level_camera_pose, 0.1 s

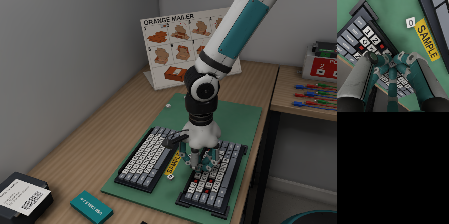R 65 573 598, 1 100 0, 38 0 92, 16, tips 0 -17 147, 15 -5 146, 9 13 147, -9 13 146, -15 -5 146. Camera 625, -2 55 83, 100 4 0
R516643399501600500538500592016t500500500i500500500m500500500r500500500l500500500

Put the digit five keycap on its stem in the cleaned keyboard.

R516643400501600500538500592014t500501500m500499500r501500500
